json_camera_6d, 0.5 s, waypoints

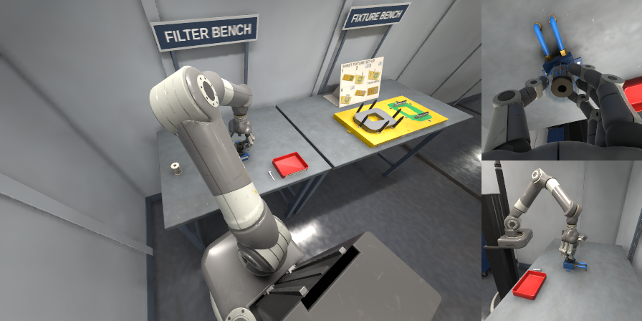R -3 -83 871, 0 64 77, 100 2 -2, 51, tips 0 -37 175, 30 18 177, 0 37 178, -30 23 178. Camera 1569, 0 -63 -77
{"arm": {"position": [-0.003, -0.083, 0.871], "rotation": [0.027, -0.768, 0.640, 1.000, 0.021, -0.016], "gripper": 0.051, "thumb": [0.000, -0.037, 0.175], "index": [0.030, 0.018, 0.177], "middle": [0.000, 0.037, 0.178], "ring": [-0.030, 0.023, 0.178]}}

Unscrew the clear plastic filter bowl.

{"arm": {"position": [-0.003, -0.083, 0.870], "rotation": [-0.904, -0.330, 0.273, 0.428, -0.698, 0.575], "gripper": 0.036, "thumb": [0.000, -0.007, 0.165], "index": [0.030, 0.006, 0.172], "middle": [0.000, 0.021, 0.174], "ring": [-0.030, 0.007, 0.172]}}
